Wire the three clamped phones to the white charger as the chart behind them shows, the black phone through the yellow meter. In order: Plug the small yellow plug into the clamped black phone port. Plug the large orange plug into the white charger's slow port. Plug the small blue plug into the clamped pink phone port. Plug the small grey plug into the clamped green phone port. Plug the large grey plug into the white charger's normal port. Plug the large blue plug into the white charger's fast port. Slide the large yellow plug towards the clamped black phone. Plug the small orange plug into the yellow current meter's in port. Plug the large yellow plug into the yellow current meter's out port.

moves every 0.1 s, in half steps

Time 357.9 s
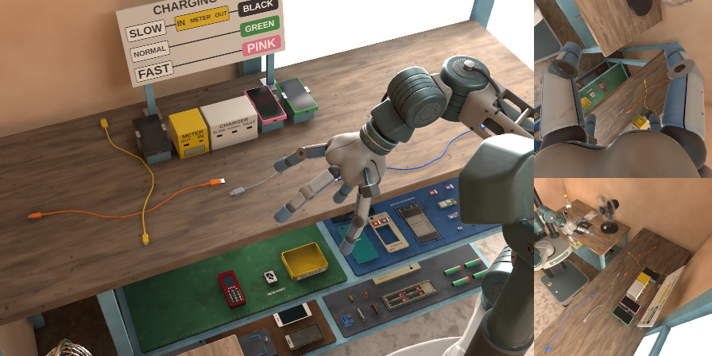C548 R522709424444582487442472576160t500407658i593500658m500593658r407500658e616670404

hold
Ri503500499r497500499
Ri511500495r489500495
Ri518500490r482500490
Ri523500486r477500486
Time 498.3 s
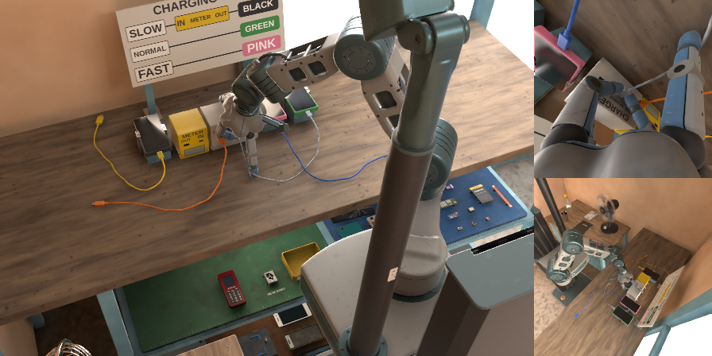C548 R484769532483591539409500459009t500488656i610500649m500516657r400500655e545667481

Rt500503498i505500496m500489494r488500493
Rt500494501i510500492m500501499r480500487
R499500498t500494501m500503500r480500486
Rt500494501i508500493m500503500
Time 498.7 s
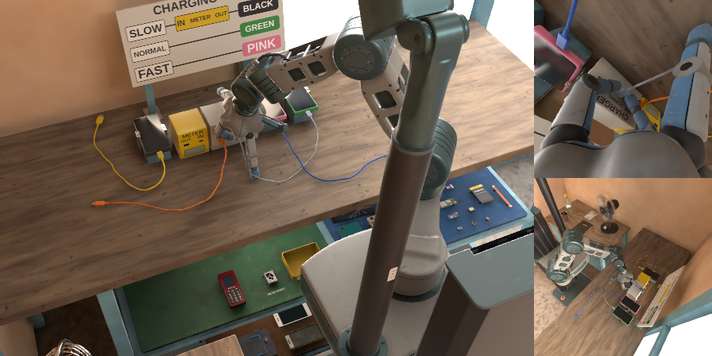C548 R483769531483591539409500460017t500482657i619500643m500518657r380500642e545667481

Rt500497501i508500492r493500494
Rt500499501i508500492
Rt500501500i507500493
hold
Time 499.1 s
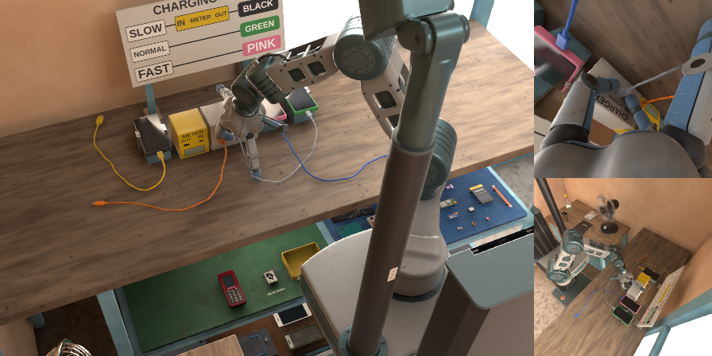C548 R483769531483591539409500460019t500481658i627500635m500519657r376500638e545667481

Rm500501501
Ri501500499
R501490497t500497500i499500500m500505501
R504470494i499500501m500506501
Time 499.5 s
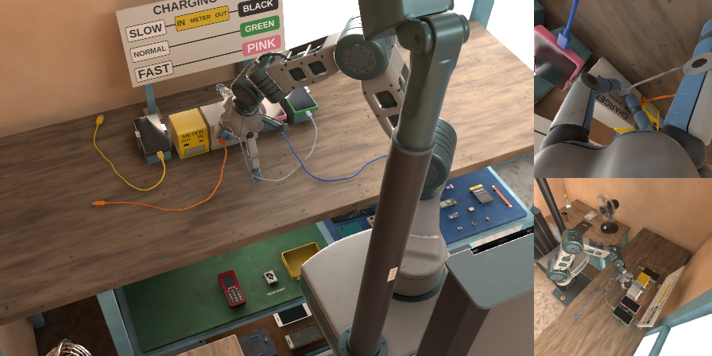C548 R483768531483591539409500459022t500480657i627500635m500521658r376500638e546667480

R515446490498504501500t500497500i498500501m500504500
R536426488497508503500i499500501m500501500
R564432488496520506500i499500501
R592464487491538510500i499500501m500499500
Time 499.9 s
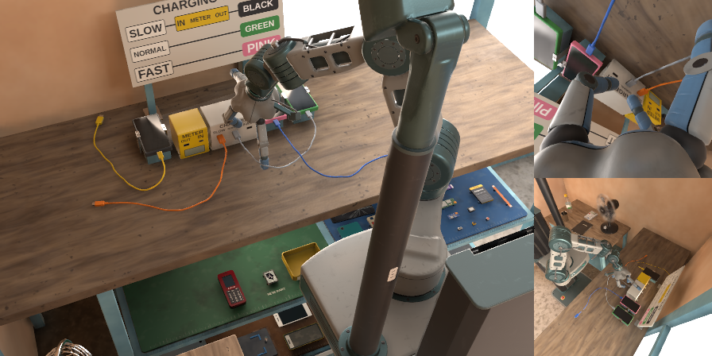C548 R493755529483591539405496469027t500478657i623500638m500523658r376500638e557661476

R607494488486552514500i501500500
R613506485483556516500
R614508485483556516500i504500497
R616508484483556516500i505500495
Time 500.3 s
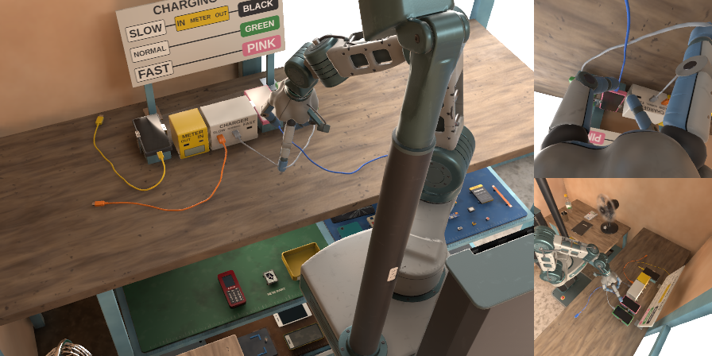C548 R516756526487593535402483511026t500478657i619500643m500523658r376500638e574657472

R616508484483556516500
R616508484481554512500i509500492
R617508481478554509500i511500490
R617508481474554506500i512500489
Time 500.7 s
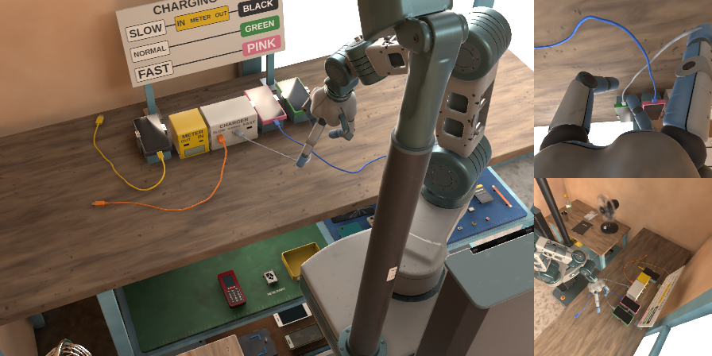C548 R540758524492596528418478553026t500478657i621500641m500523658r376500638e589656466

R619508481473552502500i512500488
R616506488475554501500i503500497
R612508490475558501500i497500503
R612508490475558501500
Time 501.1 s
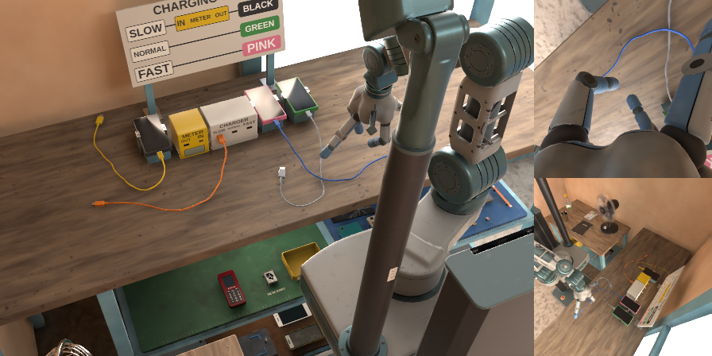C548 R564760520498599512447489584026t500478657i627500635m500523658r376500638e597656461

R607510492477554501500i496500504
R589514497480546499500i498500502e520506512
R566520504487532499500e513508521
R540528510494516500500
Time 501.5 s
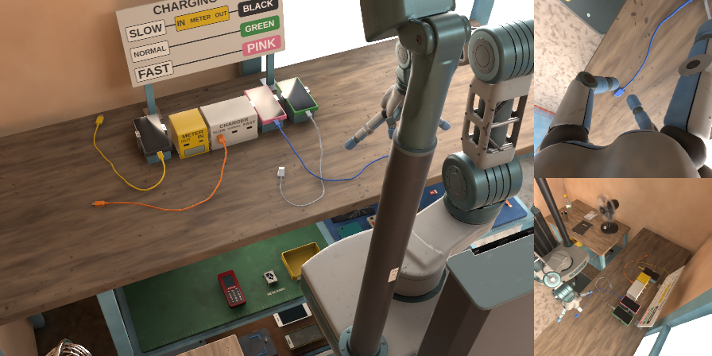C548 R581763520500600500474500597026t500478657i624500638m500523658r376500638e601657463

R516526513
R504514509
hold
R500500500
